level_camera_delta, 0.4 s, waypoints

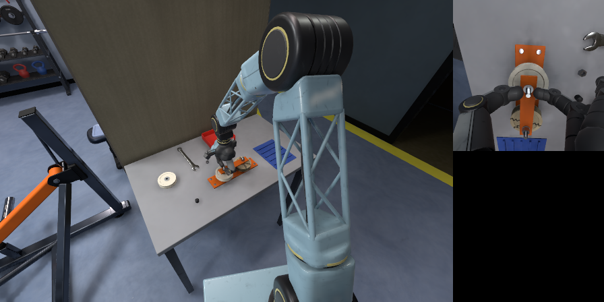R -11 721 635, 0 100 -1, -55 1 83, 17, tips 0 -21 158, 30 124 157, 0 19 160, -30 125 157. Camera 788, 0 69 73, 100 0 0

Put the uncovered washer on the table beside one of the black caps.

R500504500501500501499t500500501i500500500m500500500r500500499
